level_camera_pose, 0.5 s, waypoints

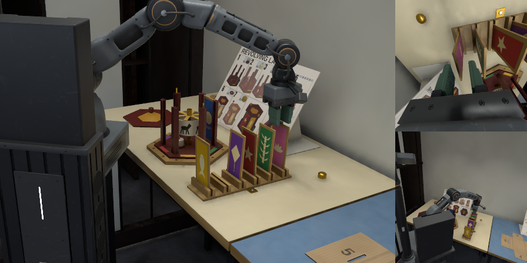R 245 476 1300, 1 100 1, -87 1 -50, 30. Base. Camera 1449, 1 37 93, 100 -2 0
R561619575501600501413501450030 B500500500

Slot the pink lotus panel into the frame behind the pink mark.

R561628575
